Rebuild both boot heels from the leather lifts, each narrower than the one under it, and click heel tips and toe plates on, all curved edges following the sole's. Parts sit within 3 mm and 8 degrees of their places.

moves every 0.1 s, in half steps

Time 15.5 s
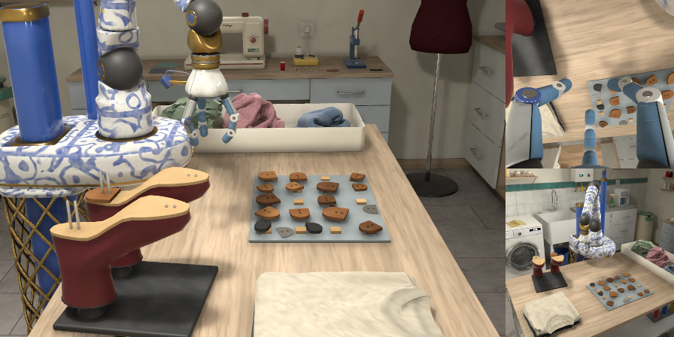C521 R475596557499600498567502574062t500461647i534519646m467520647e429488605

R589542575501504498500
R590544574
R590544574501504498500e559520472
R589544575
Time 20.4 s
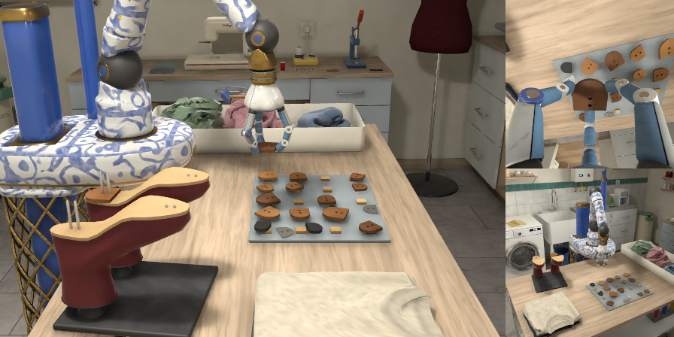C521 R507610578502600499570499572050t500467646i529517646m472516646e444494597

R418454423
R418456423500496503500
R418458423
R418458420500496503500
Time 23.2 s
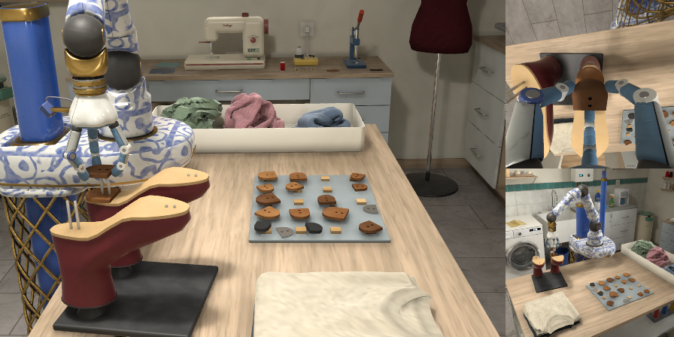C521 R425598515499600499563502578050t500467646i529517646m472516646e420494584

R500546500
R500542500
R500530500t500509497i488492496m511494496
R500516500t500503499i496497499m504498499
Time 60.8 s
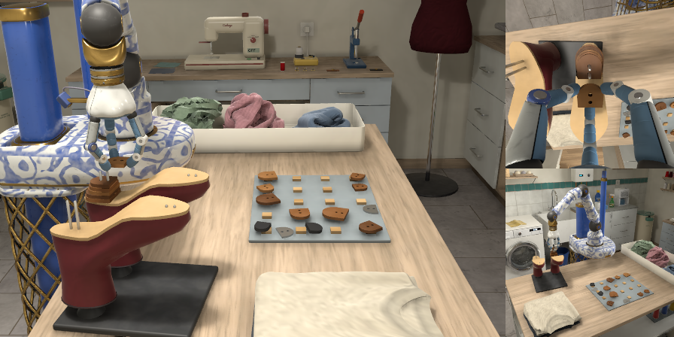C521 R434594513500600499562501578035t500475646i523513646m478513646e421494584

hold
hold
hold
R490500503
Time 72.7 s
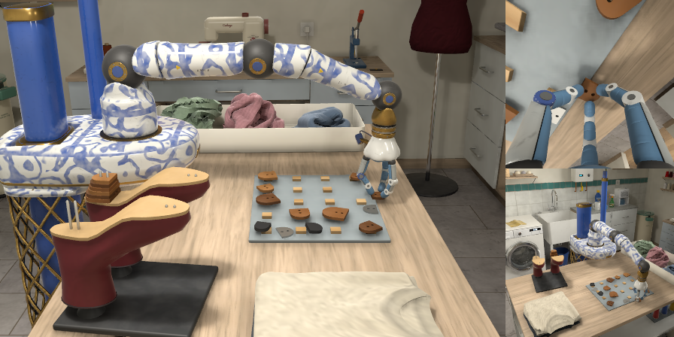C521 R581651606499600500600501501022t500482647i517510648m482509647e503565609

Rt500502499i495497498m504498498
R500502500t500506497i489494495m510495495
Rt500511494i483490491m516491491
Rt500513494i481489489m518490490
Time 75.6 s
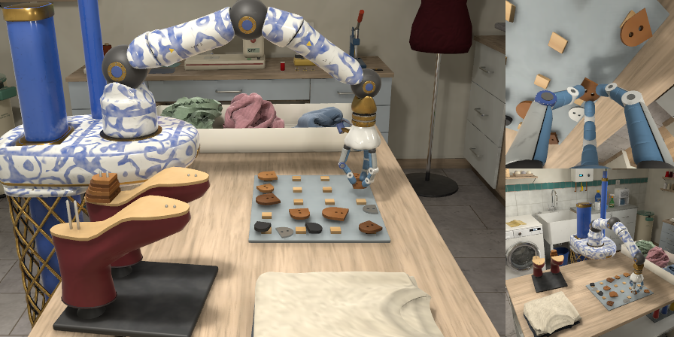C521 R569644607500600500600500500022t500482647i517510647m483510647e498541606

R500498500
R494484501
R486466499500502500500
R466440489500512500500
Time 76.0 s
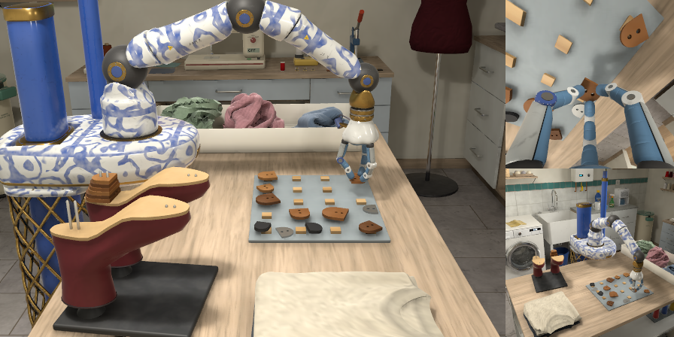C521 R566638607500600500600500499022t500482647i517510647m483510647e496537606

R444424478499526502500
R428428465499542502500
R422438458500554503500
R418446453500560503500
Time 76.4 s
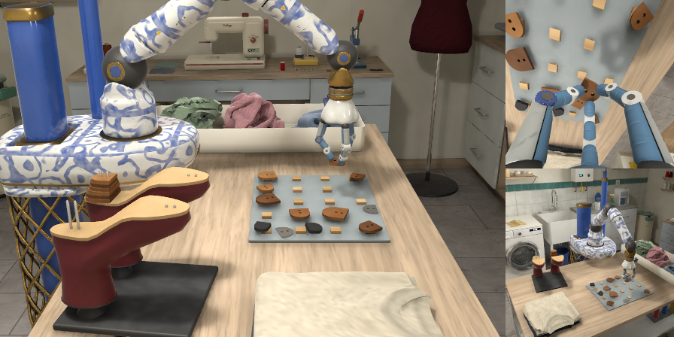C521 R551623599501600500594499465022t500482647i517510647m483510647e484518604

R418452450500562503500
R416458451499562504500
R416460448498562503500
R416462446499562502500
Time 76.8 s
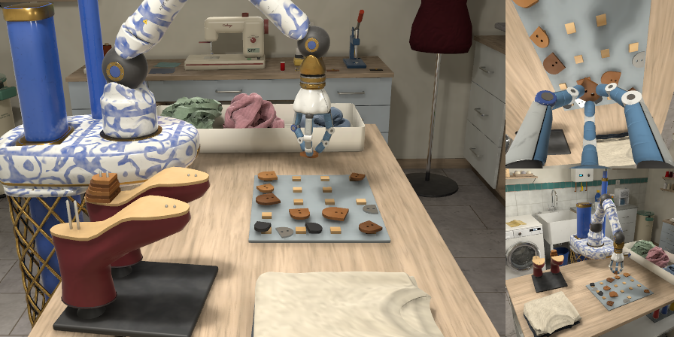C521 R535615589500600499572499431022t500482647i517510647m483510647e471505605

R414464444500562503500
R414466444499562504500
R416466446498562503500
R416466446498562503500
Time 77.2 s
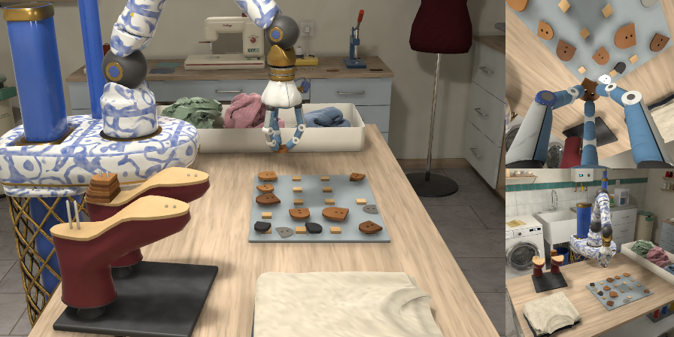C521 R513607576499600499527499404022t500482647i517510647m483510647e457496605

R414468444499562502500
R414468444499562502500
R416466446498562503500
R416466446498562503500
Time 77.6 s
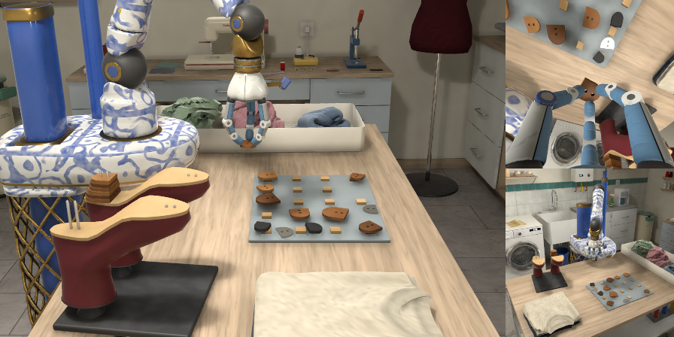C521 R494599564499600499480498402022t500482647i517510647m483510647e445491606

R416468446498562503500
R415470443498562503500
R412472443499562502500
R412474443497562500500
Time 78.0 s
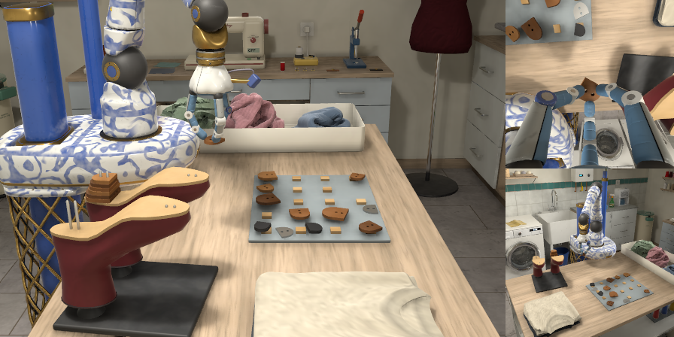C521 R475593551499600499437498422022t500482647i517510647m483510647e435488607

R412476443496560502500
R412482443498560503500
R411486445498562503500
R411492445496562502500
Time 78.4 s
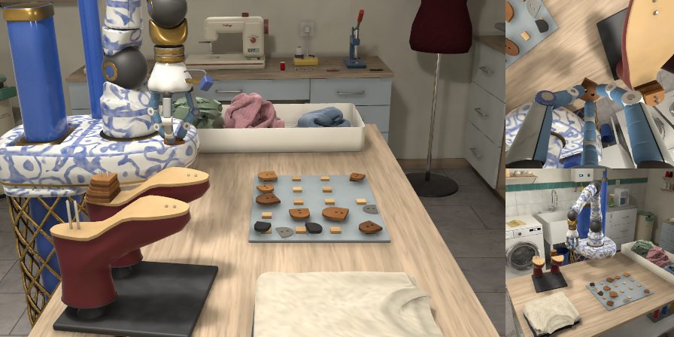C521 R455589539497600498409497459022t500482647i517510647m483510647e430488607

R410498444497560500500
R410500444497560500500
R411500445496560502500
R416500448496548502500
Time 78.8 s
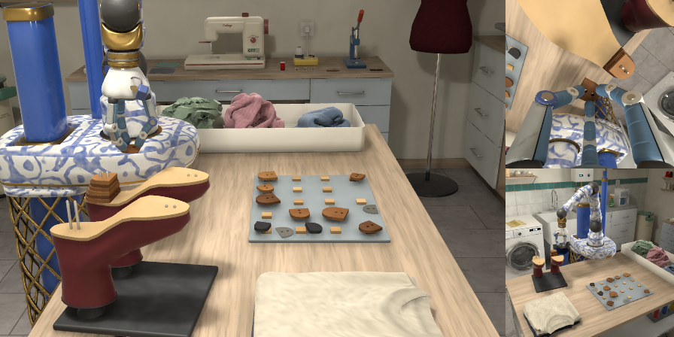C521 R438589529497600498400497499022t500482647i517510647m483510647e431489601

R424500452499534502500e505510464
R444500465499518502500e502508471
R466500479499506502500
R487498490
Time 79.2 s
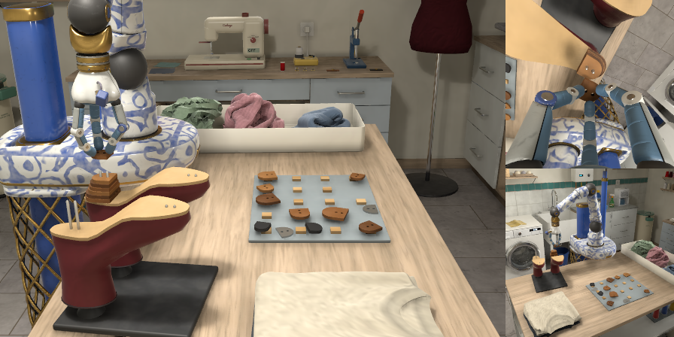C521 R425589521497600498401497515022t500482647i517510647m483510647e432490595

R495500496
hold
hold
R507504488
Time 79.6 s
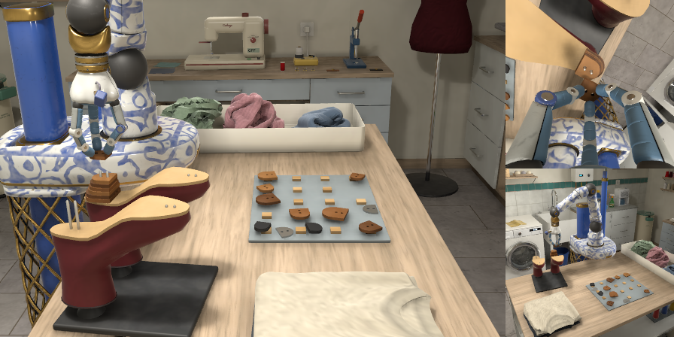C521 R424589521496600498401497515022t500482647i517510647m483510647e432491595

R512510474498502499500
R513518470
R509522474500500497500
R507518485
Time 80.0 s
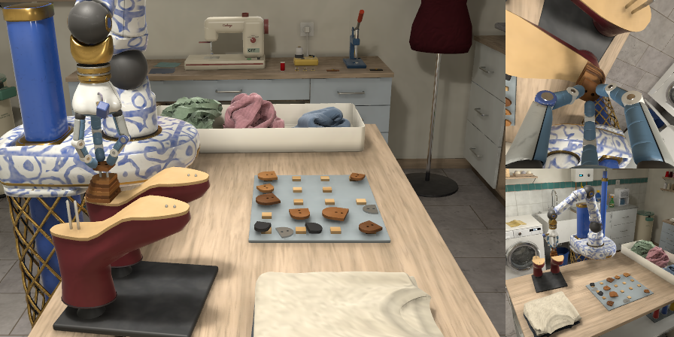C521 R427593515497600498401498516022t500482647i517510647m483510647e436493588

R504514495
R500514500
R499514502t500512494
R500512500t500509496i486492493m514492493
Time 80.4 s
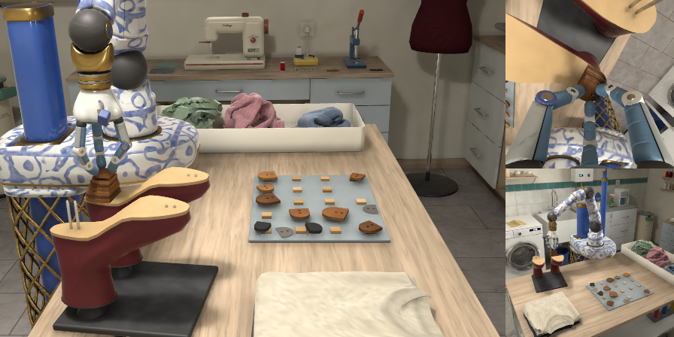C521 R427597514498600497401498515022t500482647i517510647m483510647e437494587

Rt500501498i495497497m505497497
Rt500496500i501501499m499501499
R500500500t500495500i502502499m498502499
hold
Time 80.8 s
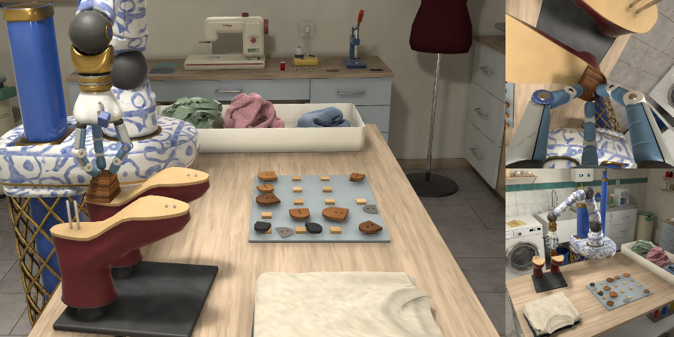C521 R427597514498600497401498515025t500479646i517510646m482510646e437495586

Ri502501500
R500496500
R502484501t500501500
R511470506500498500500
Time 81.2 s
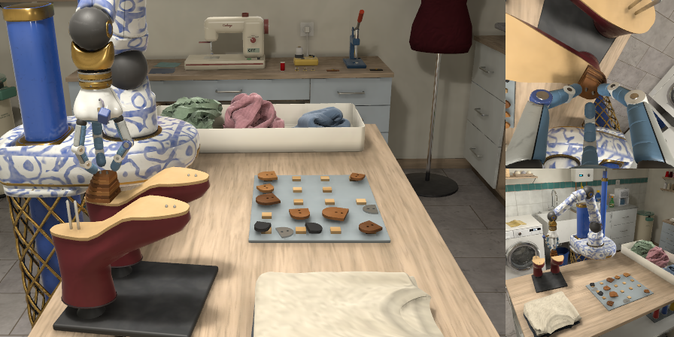C521 R427595515498600497401498515028t500478646i519511646m481511646e436494587

R543466523502488501500
R580472541502474501500
R601482552502462501500
R609492555503456500500
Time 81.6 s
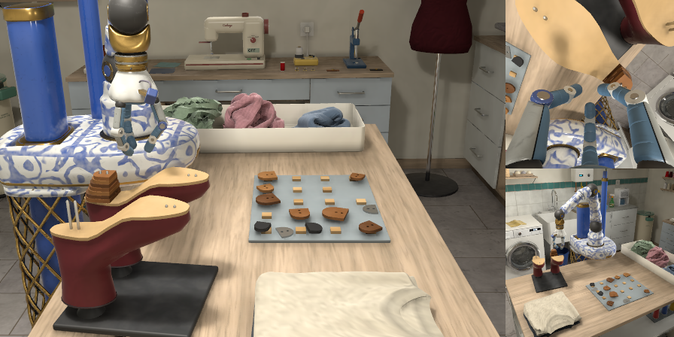C521 R442590522497600497400497497028t500478646i519511647m481511646e436491596

R610500557503454500500
R613504556503452500500t500496500i503502500m497501500
R612514558503452500500t500491500i507504500m492504500
R610524557503452500500t500486500i512507500m488507500
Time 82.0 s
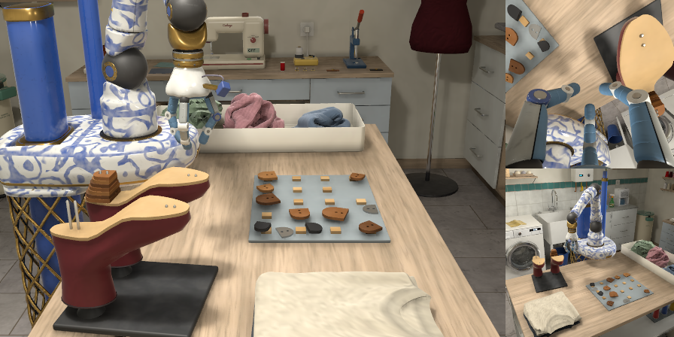C521 R467591535497600498408497462034t500475646i522513646m478513646e439490601

R607534554504452498500t500485500i514508500m486508500
R604542552502452497500t500489500
R603550553501452498500
R603554553501452498500
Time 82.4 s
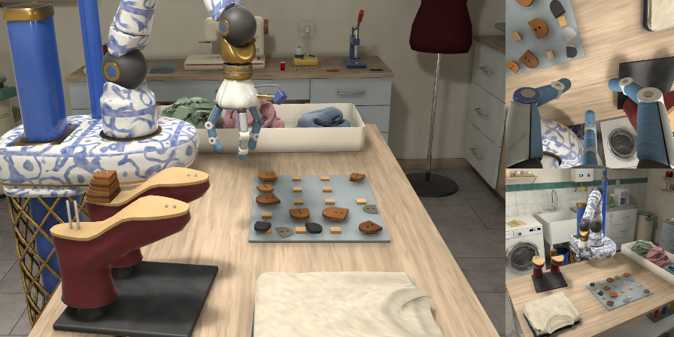C521 R494601548498600498431497427065t500459647i535520647m465520646e449494600

R602554550502452497500
R601556549502452497500
R598558550502452497500
R598560550502452497500e562544485
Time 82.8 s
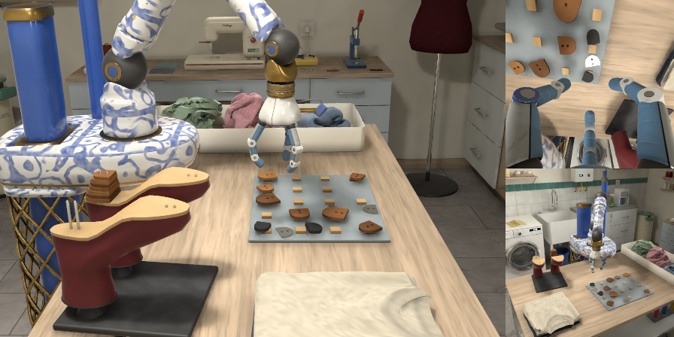C521 R516614559498600499462499407066t500459647i536521647m465521646e463501599

R599562548502452497500e564550486
R598564547501452496500e566556490
R595570547500452497500
R588574542501454498500
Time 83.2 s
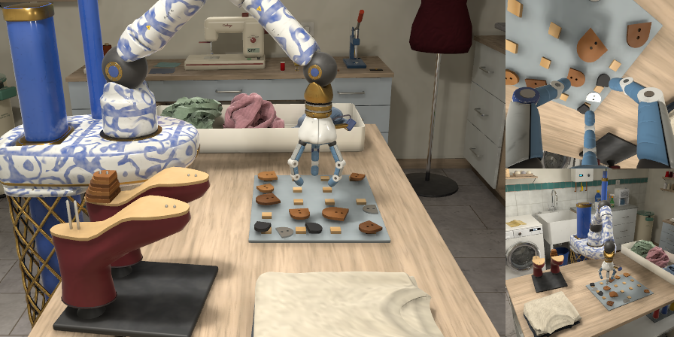C521 R538628570498600499498499400066t500459647i536521647m465521646e478514597

R573574536502462497500
R555568527501472496500
R533552515500486497500
R516536505500496497500
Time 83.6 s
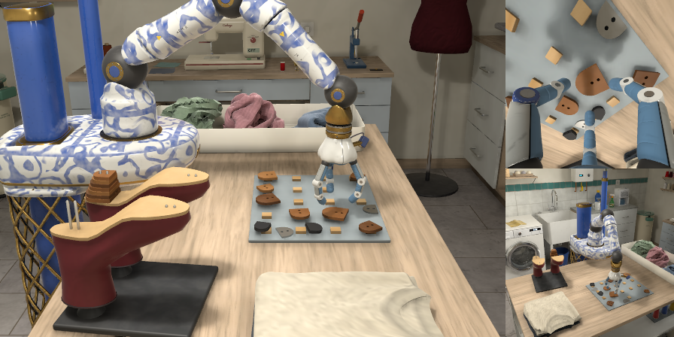C521 R548642576499600500516500401066t500459647i536521647m465521646e489527597

R504518498
hold
R498500499
hold
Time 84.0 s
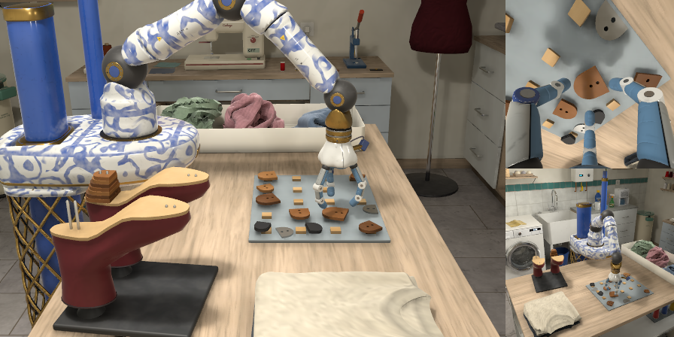C521 R549643575500600500516500401066t500459647i536521647m465521646e490529596

R500502500
R500508500
R497516500
R497526500
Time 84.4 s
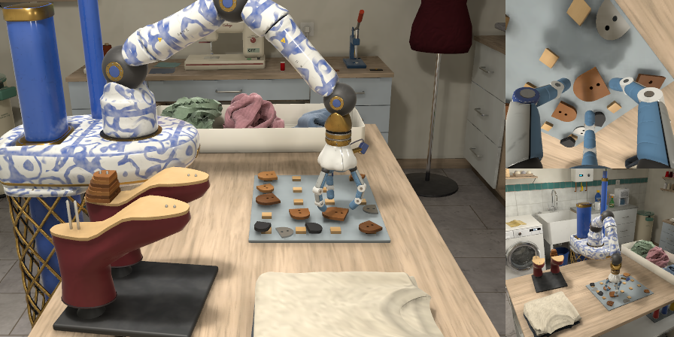C521 R548646575500600500516500401066t500459647i536521647m465521646e490530596

R497534500
R498528499
R498518499t500503500i498499500m502499500
R500508500t500505500i496498500m504498500
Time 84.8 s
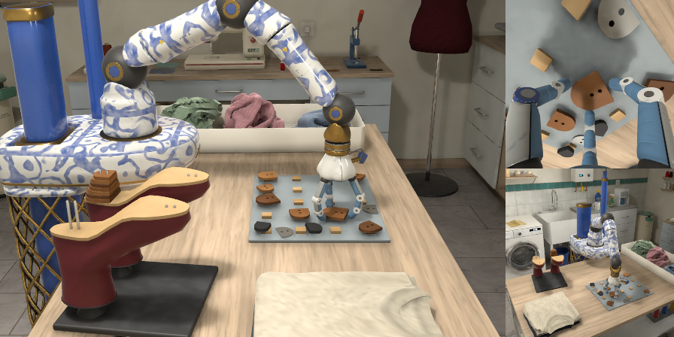C521 R548651575500600500516500401064t500460647i535520647m465520646e492533595

R500504500t500505500
Rt500505500i496497500m504498500
Rt500504500i496497500m504498500
Rt500501500i499499500m501499500
Rt500505498i493496498m507496498
R500496500t500511497i486492496m513492496
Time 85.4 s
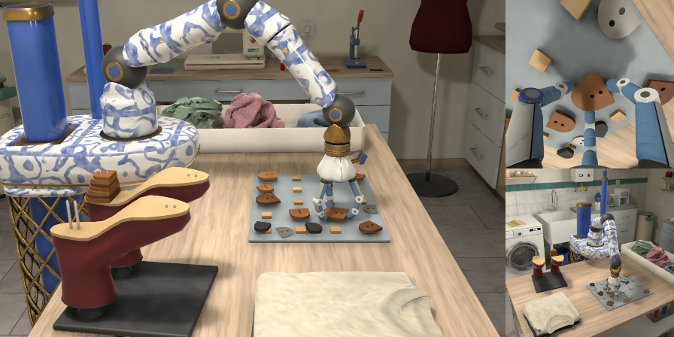C521 R548652575500600500516500401056t500465647i531518647m469518646e492534595

R500482500t500514496i483490494m516490495
R498464499t500513496
R484436491
R468414476
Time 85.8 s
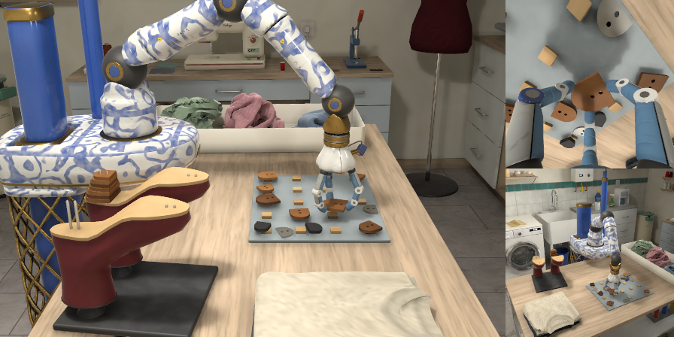C521 R547643574500600499516499401053t500466646i530517646m470517646e489528596

R449406461500498500500
R435410450500496500500
R425418443502496501500
R421424439500496503500
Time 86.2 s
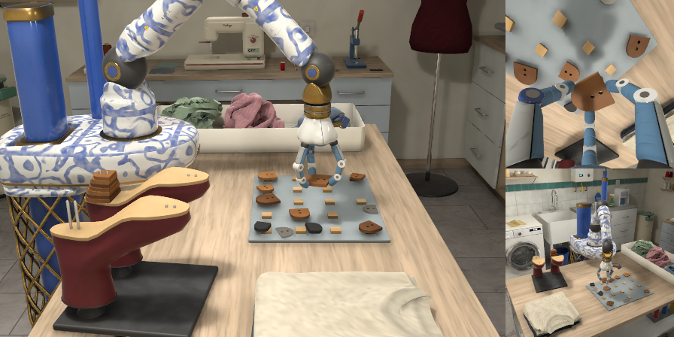C521 R533624564501600499518499402053t500466646i530518646m470518646e475512593

R419430435500496503500
R416432436500496503500
R414434434500496503500
R414438434500496503500
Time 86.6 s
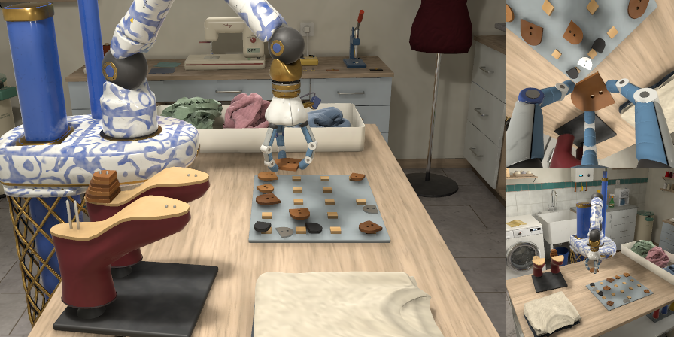C521 R515609550501600499521499402053t500466646i530518646m470518646e460502591

R414440432500496503500
R412442430502496501500
R411446429502496501500
R409452428
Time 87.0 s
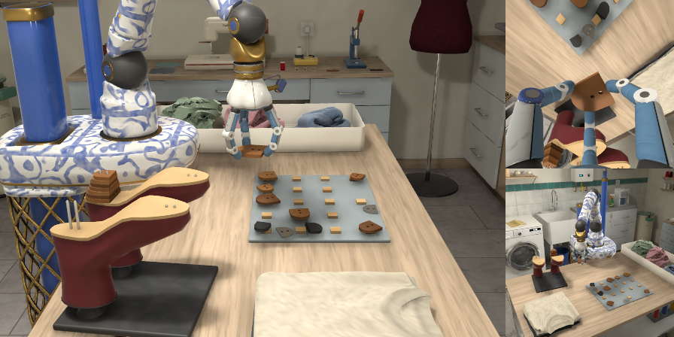C521 R495596535501600500524500403053t500466646i530518646m470518646e448496590

R407462427500496503500
R403472426
R401486425499496502500e467502470
R403496423
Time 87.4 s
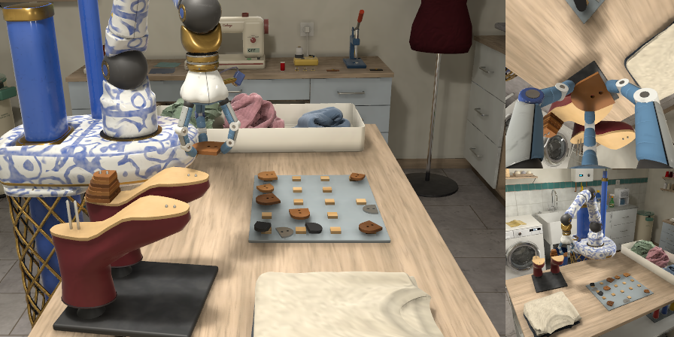C521 R474590519500600500527500404053t500466646i530518646m470518646e440495586

R401500425500496500500
R403500426
R403500423499496502500m516492494
R403500423499496502500
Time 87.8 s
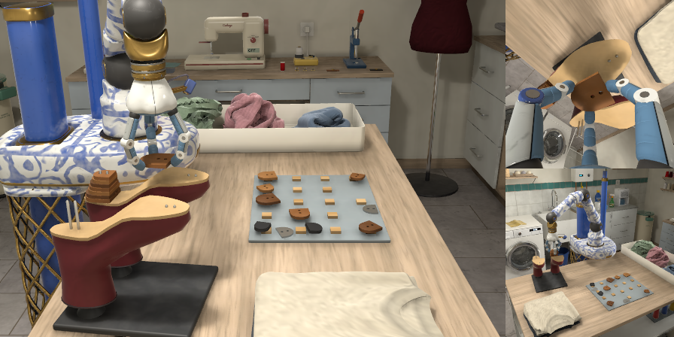C521 R452590502500600500530500405053t500466646i530518646m470518646e435499576

R401500425
R403500426499496502500
R403502426
R403506426498496499500
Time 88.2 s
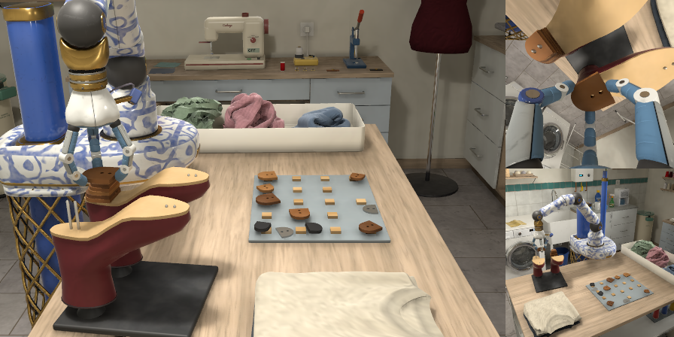C521 R430590486499600501533501405053t500466646i531517646m470518646e429507564

R414510434
R428514445
R452512461
R473508477
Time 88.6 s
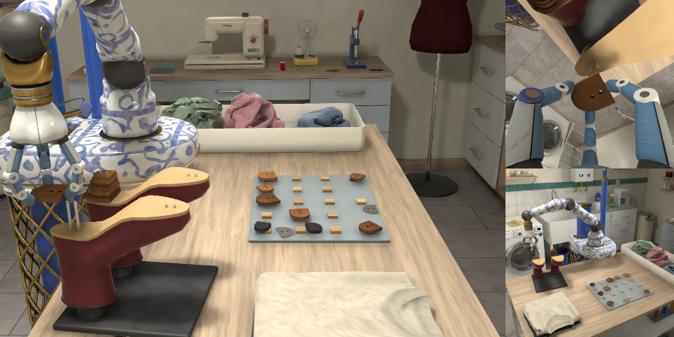C521 R414592474500600501534501406053t500466646i531517646m470518646e422517553

R489504492499500502500i483492494m515491495
R497500498
hold
hold
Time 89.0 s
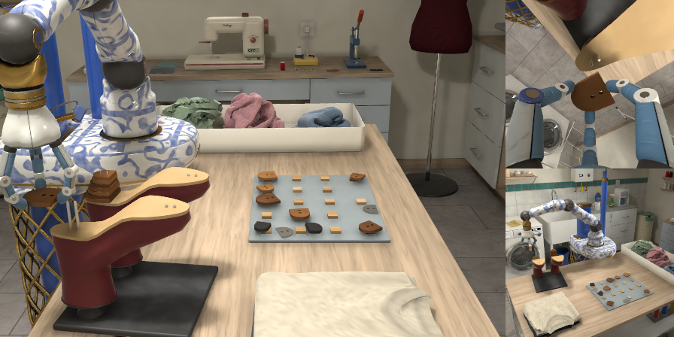C521 R412593472499600500534501406053t500466646i530518646m470518646e421518552

R510502513
R519506527
R526510538497498500500
R530514540
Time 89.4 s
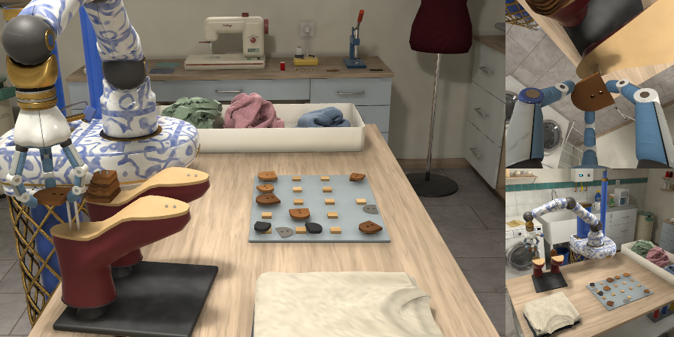C521 R416594477499600499535500406053t500466646i530518646m470518646e423513557

R519514527
R508516509
R502518501
R500520500i484490494
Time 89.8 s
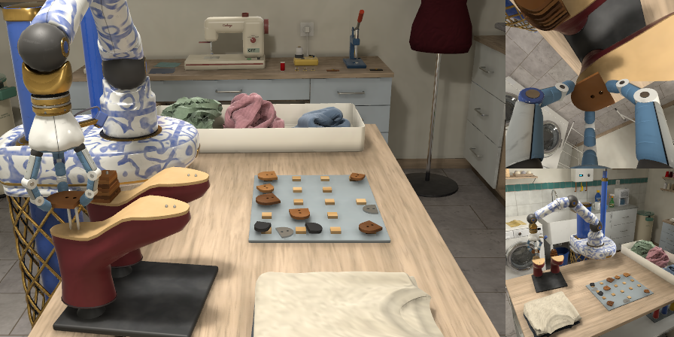C521 R418598481499600499535499406053t500466646i530518646m470518646e425511559

R500534500
R500550500
R500544500
R500530500t500509497i488493496m512493496
